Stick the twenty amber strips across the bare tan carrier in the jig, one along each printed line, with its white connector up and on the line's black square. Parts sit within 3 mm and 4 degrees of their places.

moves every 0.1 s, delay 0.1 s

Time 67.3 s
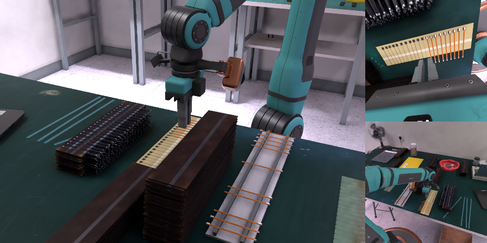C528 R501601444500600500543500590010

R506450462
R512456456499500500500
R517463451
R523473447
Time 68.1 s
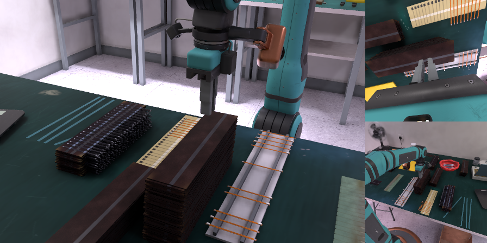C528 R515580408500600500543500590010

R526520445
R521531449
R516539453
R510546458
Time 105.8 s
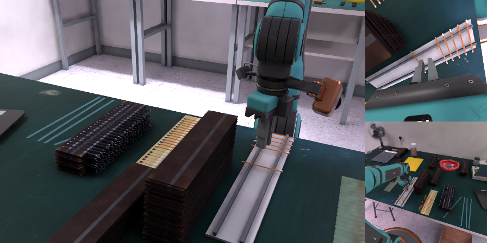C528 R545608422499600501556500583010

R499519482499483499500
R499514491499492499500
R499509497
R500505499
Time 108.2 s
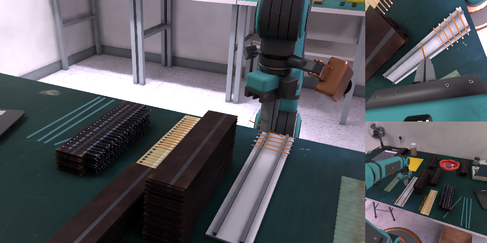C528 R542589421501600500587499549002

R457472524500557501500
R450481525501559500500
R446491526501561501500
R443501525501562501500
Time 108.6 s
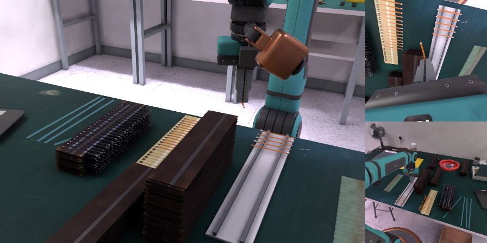C528 R525579430501600499597498476002

R444514522501562502500
R446524518501561501500
R453536512501560501500
R460545507501558501500
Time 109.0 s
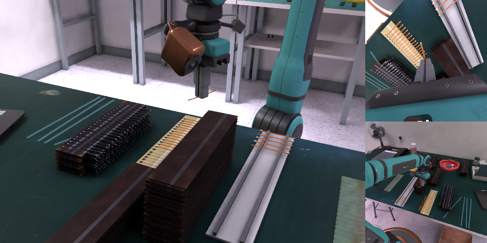C528 R505584438502600499549499413002

R469552500501554502500
R475555495501549502500
R482552492501542501500
R488546491500533501500
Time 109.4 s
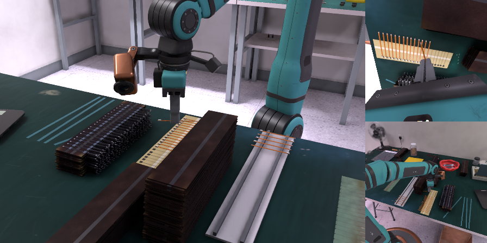C528 R494601438501600500489500401002

R494533493500521501500
R498521495500510501500
R500511498
R501507500500501500500
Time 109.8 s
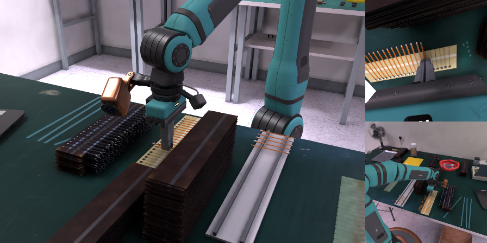C528 R491616435500600500457500410002

hold
hold
hold
R500499500500500500510
R500499500500500500508
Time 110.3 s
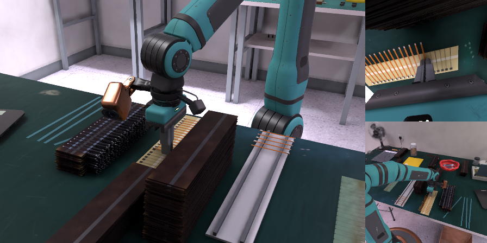C528 R491617435500600500457500410002

hold
hold
hold
hold
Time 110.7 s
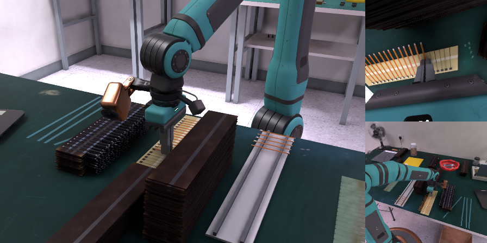C528 R491617434500600500457500410010

hold
hold
R501495501
R502490502500497500500
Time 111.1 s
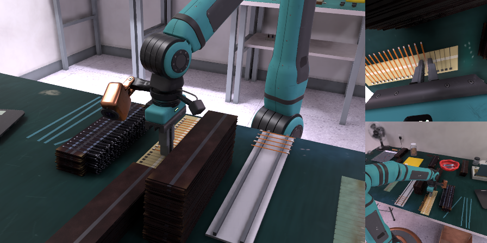C528 R491617434500600500457500410010

R505481507500484500500
R509475514500469500500
R518471521499454500500
R527471525499444500500
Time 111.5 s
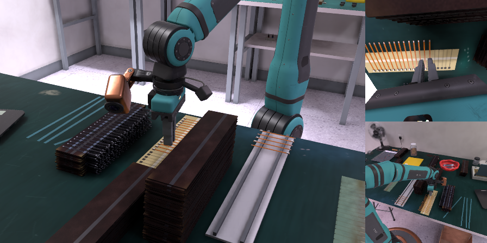C528 R494609439500600500490500400010

R540475526500439500500
R549481523500437500500
R557488517500437500500
R562493509500437499500
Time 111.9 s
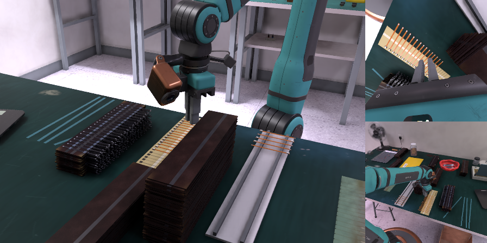C528 R511601447499600500566500424010

R564498501500438499500
R563502494500438499500
R561507488500438499500
R558511483500438499500
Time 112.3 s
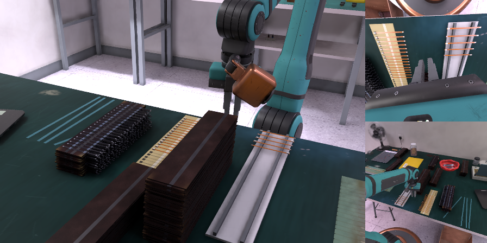C528 R534602446499600500600501496010

R552515480500438498500
R544517479500438498500
R531520480500440498500
R519520481500446499500
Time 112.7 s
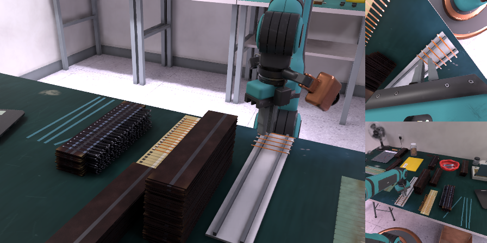C528 R551608438499600500572501570010

R508518486500462499500
R502514492500479499500
R500510497
R500506500
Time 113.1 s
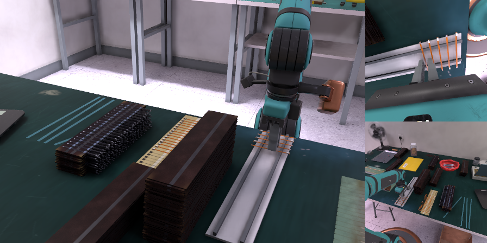C528 R553614434500600500542500591010

hold
R500500500
hold
hold
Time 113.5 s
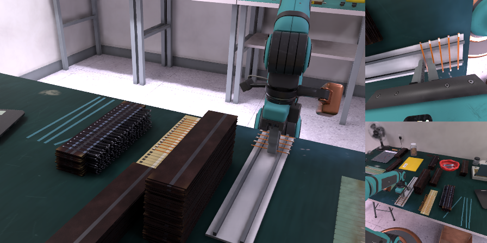C528 R553615434500600500542500591010

hold
R500499501500500500490
hold
hold
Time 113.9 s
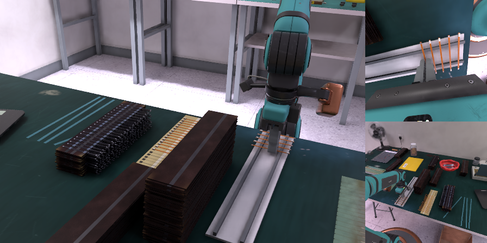C528 R552615434500600500542500591002

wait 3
R501495501
R500490501500501500500
R496478502500508500500
R490468504500517500500
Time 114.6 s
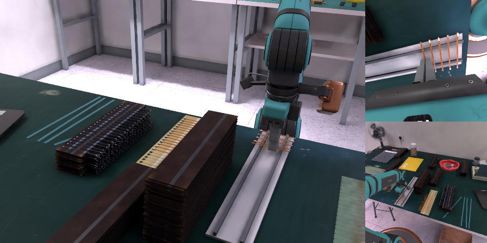C528 R552612434500600500545500589002

R482458506500530500500
R475454508500540500500
R467452508500549501500
R460453509500555501500
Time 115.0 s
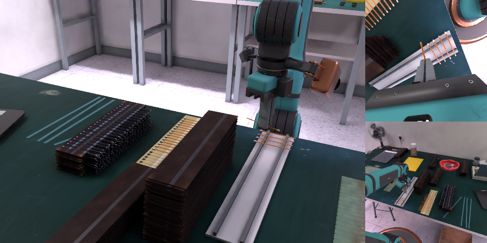C528 R543595437501600500581499558002

R453458507500560501500
R447465506500562501500
R442477503501562501500
R440488501501562501500
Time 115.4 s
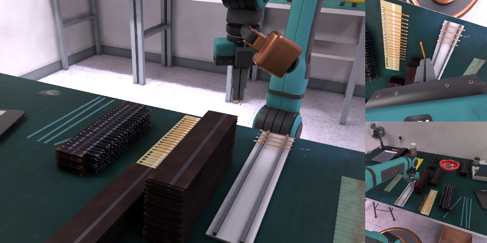C528 R525582439501600499598499482002

R440503498501562501500
R442515497501562501500
R448530494501562502500
R456542492501562502500
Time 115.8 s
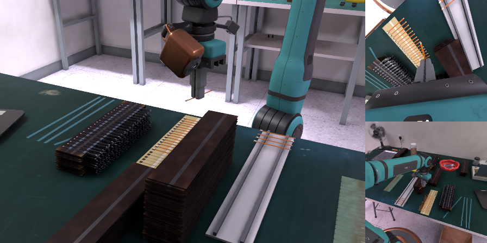C528 R503586437501600500554499416002

R465551490501561502500
R472555489500558501500
R480554489500551501500
R486548490500542501500
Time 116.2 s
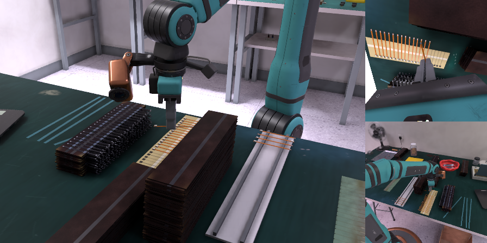C528 R491605433501600500482500402002

R493536493500527501500
R497522496500514501500
R500511499
R501506500500501500500
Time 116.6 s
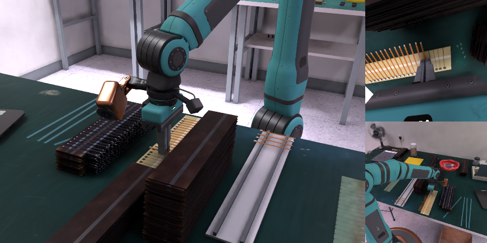C528 R489616431500600500457500410002

hold
hold
hold
R500499501500500500510
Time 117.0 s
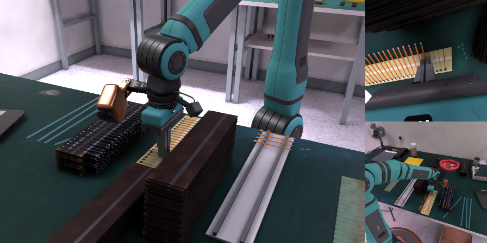C528 R489617431500600500457500410002

R500499501500500500508
hold
R501499500
hold
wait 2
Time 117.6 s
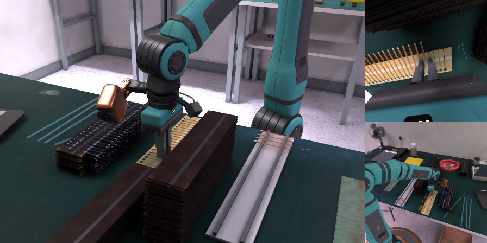C528 R489617431500600500457500410010

R501495501
R501490501500499500500
R504483505500491500500
R508479510500481500500
R515475517500468500500
